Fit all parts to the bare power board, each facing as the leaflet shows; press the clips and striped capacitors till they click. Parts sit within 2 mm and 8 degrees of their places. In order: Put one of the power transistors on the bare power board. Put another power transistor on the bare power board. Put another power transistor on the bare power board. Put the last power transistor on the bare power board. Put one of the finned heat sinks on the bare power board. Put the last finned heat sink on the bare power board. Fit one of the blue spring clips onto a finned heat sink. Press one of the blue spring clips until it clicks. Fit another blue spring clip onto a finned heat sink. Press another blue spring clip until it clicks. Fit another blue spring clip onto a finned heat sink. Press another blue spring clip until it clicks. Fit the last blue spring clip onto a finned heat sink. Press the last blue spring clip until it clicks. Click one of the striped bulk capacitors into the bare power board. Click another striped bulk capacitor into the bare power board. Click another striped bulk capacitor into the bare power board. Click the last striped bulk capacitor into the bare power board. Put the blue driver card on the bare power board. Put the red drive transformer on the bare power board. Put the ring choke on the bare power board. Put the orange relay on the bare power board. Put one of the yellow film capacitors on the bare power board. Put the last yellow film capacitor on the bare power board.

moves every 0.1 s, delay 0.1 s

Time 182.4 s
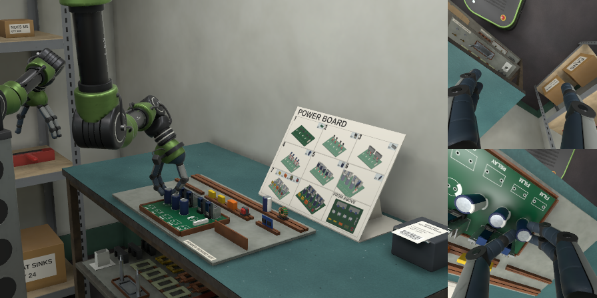C516 R458646652495600502406495534014t500484644i512516646m488514646e428579573 L346619714500600500406500535126t500575645i512426647m488426647e340579627

R499510498
R499510498
hold
Rt500520491i500485494m500484493
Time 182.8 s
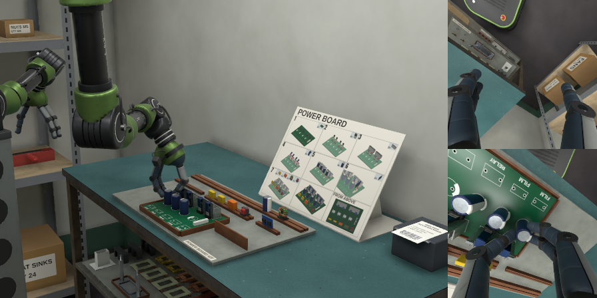C516 R458648652495600502406495534014t500484644i512516646m488514646e428579573 L346619714500600500406500535126t500575645i512426647m488426647e340579627

hold
hold
R500504499t500510496i500492497m500491497
R499500499t500499500i500499500m500499500
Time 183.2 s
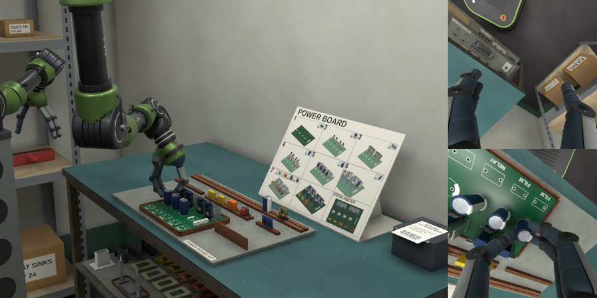C516 R458648652495600502406495534014t500485644i512517645m488515646e428579573 L346619714500600500406500535126t500575645i512426647m488426647e340579627

Rt500498500i500501500m500501500
R499500499t500497500i500502500m500502500
R500500499t500497500i500503500m500503500
hold
